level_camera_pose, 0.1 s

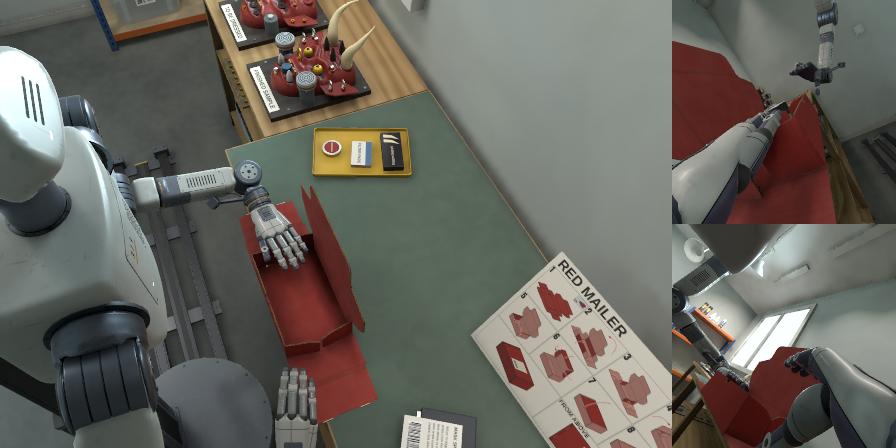R -88 1082 289, 0 39 92, 0 -92 39, 96, tips 15 -12 123, 21 106 124, 4 106 126, -12 107 122, -28 104 102. L -145 1172 633, 21 80 -56, -47 58 66, 28, tips 50 -105 75, 27 -144 96, 4 -153 102, -17 -145 98, -40 -122 86. Camera 1181, 0 84 54, 100 0 0
R478770322500539592500408539096t500500500i500500500m500500500r500500500l500500500 L464793408521580444453558566028t500500500i500500500m500500500r500500500l500500500

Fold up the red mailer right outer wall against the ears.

R479776321506533594502406533093t500504501i500491501m500495499r500495500l500497502 L464795408518580443451557566030t502502500l498501500
